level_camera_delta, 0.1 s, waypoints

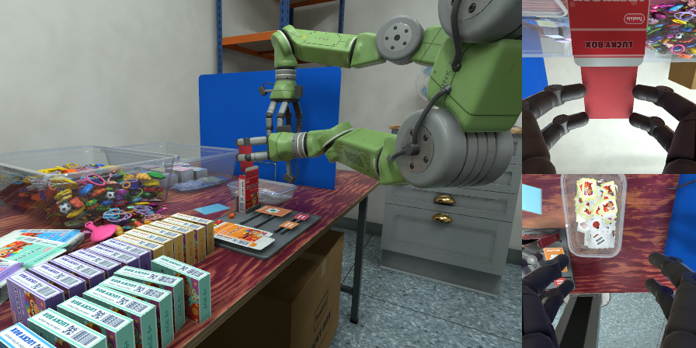R 71 67 949, 0 100 0, 52 0 85, 93, tips 18 -55 147, 18 55 147, -18 55 147, -18 -55 147. L -41 102 817, -85 13 51, -52 -3 -85, 48, tips 18 32 132, 18 -32 131, -18 -31 131, -18 32 132. Base. Camera 269, 0 20 98, 100 -1 0

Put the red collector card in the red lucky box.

R500500501500500500501t500500500i500501500m500501500r500500500 L501510500499500500485t500497500i500506499m500506499r500493498 B500500500
